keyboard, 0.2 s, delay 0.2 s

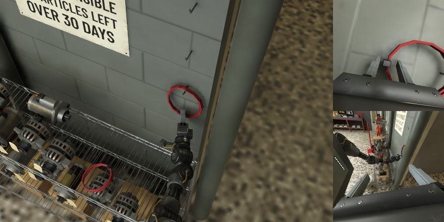R 551 1052 345, -75 38 54, 46 -28 84, 110. L 112 1477 958, 4 0 100, -1 -100 0, 46. Camera 1620, 2 83 55, 100 -3 0

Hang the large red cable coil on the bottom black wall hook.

L> a6 r1 s15
